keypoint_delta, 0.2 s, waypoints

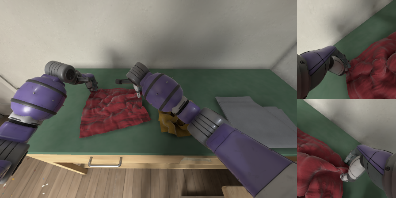R -52 446 442, 0 100 -1, 0 1 100, 42, tips 15 19 124, 21 75 125, 4 76 125, -12 77 122. L -305 437 448, 0 100 0, -1 0 -100, 0, tips 15 -53 119, 24 -53 124, 5 -58 125, -13 -53 122. Base. Head 0 49. Camera 605, 0 75 66, 100 0 0

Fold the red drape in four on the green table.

R499501497500500507500500493t500509499i500495499m500497499r500495500 L500500500t504486492i496513495m500509496 B500500500
